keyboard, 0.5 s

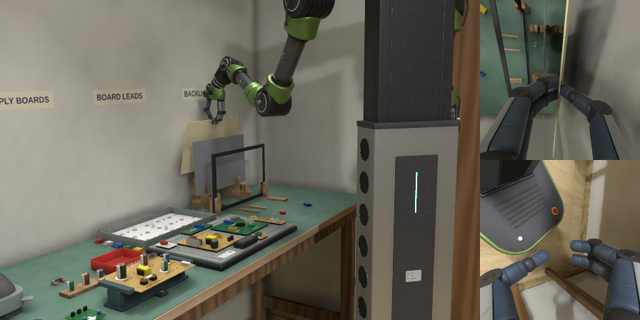R 567 666 1639, -67 74 2, -71 -65 28, 28, tips 0 -23 129, 12 22 131, -12 22 131. L -112 140 2056, -9 99 6, -83 -11 55, 0, tips 0 6 143, 12 -6 145, -12 -6 146. Base. Camera 1267, 0 15 99, 100 2 0

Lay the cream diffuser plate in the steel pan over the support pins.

L> d11 r105 s8 j1 thumb 0 0 2 middle 0 1 0
